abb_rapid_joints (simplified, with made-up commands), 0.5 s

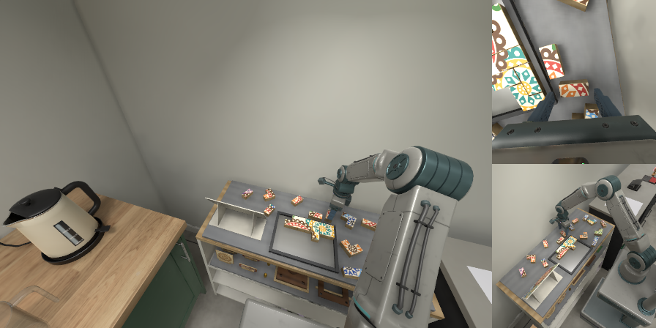R joints 18 46 16 94 -17 43 -69, 610 -66 868, 0 0 -100, 97 -26 0, 71. Torso joints 532. Base. Camera 6 174 1555, 75 22 -62, 28 -96 0
MoveAbsJ [18.2,45.6,16.2,93.6,-16.7,43.4,-69.4], v10, fine, tool0;
g_MoveTo 71.2;
Set_torso [531.6];
Set_base [0.0,0.0,0.0];

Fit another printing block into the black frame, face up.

MoveAbsJ [17.7,47.6,15.5,93.7,-17.3,41.2,-68.9], v50, fine, tool0;
Set_base [0.1,0.0,0.0];
